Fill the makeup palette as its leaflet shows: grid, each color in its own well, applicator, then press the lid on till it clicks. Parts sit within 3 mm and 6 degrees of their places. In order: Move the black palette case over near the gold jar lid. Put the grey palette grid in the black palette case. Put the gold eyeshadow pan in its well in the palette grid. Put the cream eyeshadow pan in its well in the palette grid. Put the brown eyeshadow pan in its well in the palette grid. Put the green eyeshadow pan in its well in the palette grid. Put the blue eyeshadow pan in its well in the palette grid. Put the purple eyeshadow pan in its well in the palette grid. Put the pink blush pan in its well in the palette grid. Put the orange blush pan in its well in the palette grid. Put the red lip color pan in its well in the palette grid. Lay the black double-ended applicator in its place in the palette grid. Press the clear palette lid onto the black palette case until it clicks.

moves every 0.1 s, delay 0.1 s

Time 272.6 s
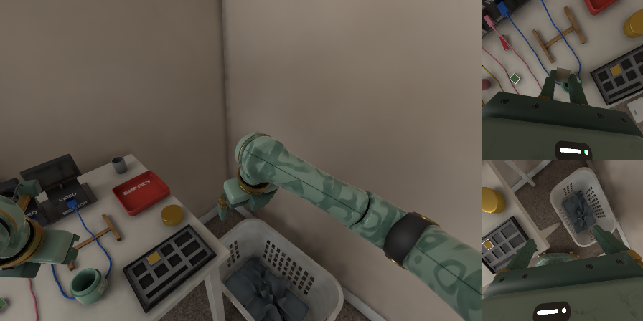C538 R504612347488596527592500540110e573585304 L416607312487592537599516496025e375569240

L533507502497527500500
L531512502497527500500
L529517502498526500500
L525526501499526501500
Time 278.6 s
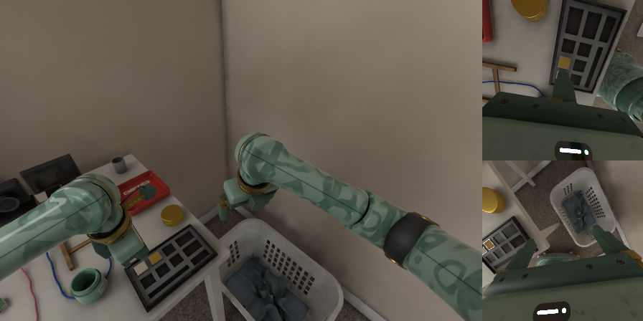C538 R504612347488596527592500540110e573585304 L448621320507599513566505425000e391576260

L505512504490499506500
L503510502494499503500
L502510502497500501500
L501511501
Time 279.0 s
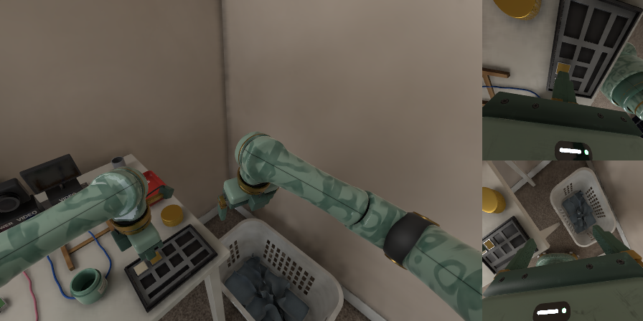C538 R504612347488596527592500540110e573585304 L450627321500600500567500426000e400575268

L500510500
L499506498
L498501497
L497499496
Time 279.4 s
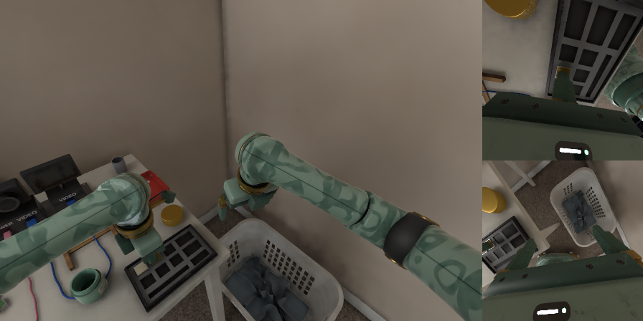C538 R504612347488596527592500540110e573585304 L450630321500600499567499425000e401577268

L496499496
L496500496
L497500497
L498499498
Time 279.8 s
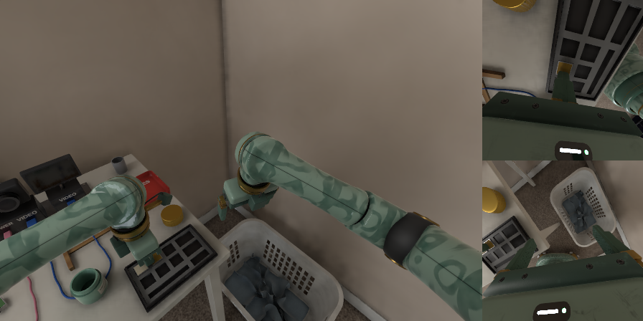C538 R504612347488596527592500540110e573585304 L448630320500600500567499425000e399577267

L499498499
L501494500501500500500
L501489500502500499514
L496484496504500495500
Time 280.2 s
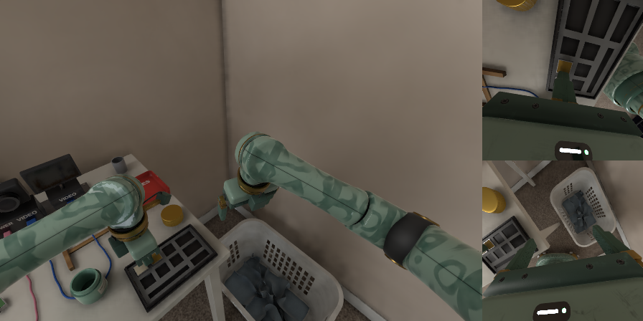C538 R504612347488596527592500540110e573585304 L448629320501600501567500425000e398577266

L491481491507500492540
L488479488509500490536
L488480488509500490500
L491484491507500492500
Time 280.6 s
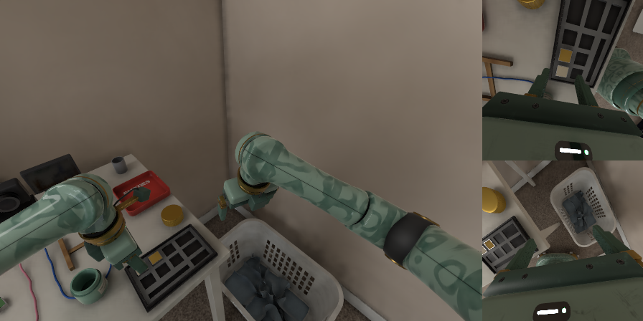C538 R504612347488596527592500540110e573585304 L444620316513599511567500425050e390575259

L494489494504500495500e489502483
L497494497502500497500
hold
hold
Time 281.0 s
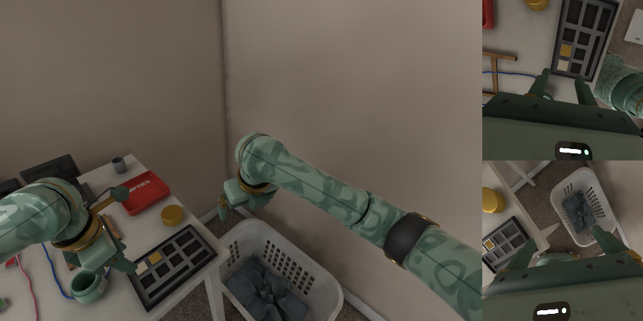C538 R504612347488596527592500540110e573585304 L442616314519597517567500425050e384576251

hold
L504504503497500503460
L508509506495500506460
L513513511493500508460
L515515513492500510500
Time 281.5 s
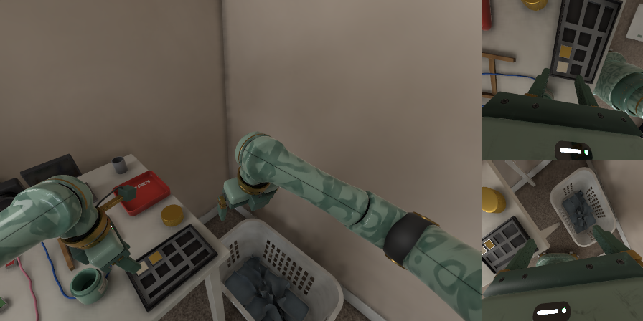C538 R504612347488596527592500540110e573585304 L443618316515598513567500425050e387576255

L514514512492500510460
L511513510493500508500
L507512506495500505500
L504511502498500503500
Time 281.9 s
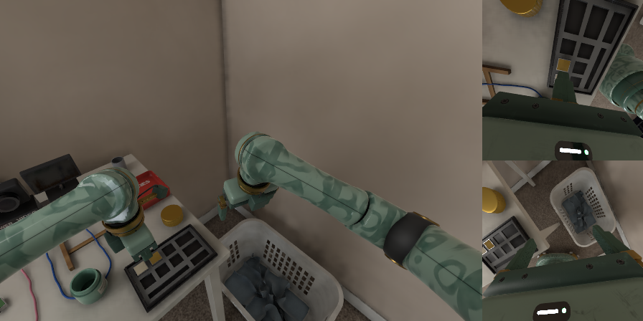C538 R504612347488596527592500540110e573585304 L449625321502600501567500425000e398575267

L502510500
L501510500
L499506499
L498501497
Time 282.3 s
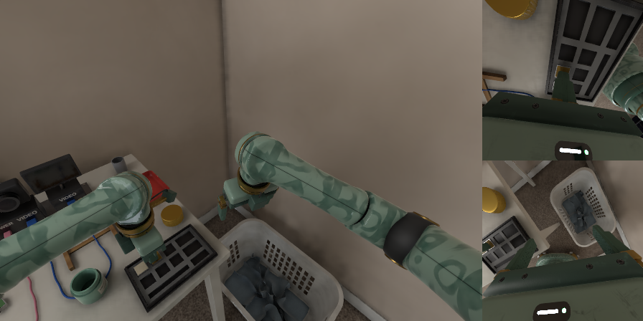C538 R504612347488596527592500540110e573585304 L450630321499600499567500425000e401577268

L496500496
L496500496
L496500497
L497500497
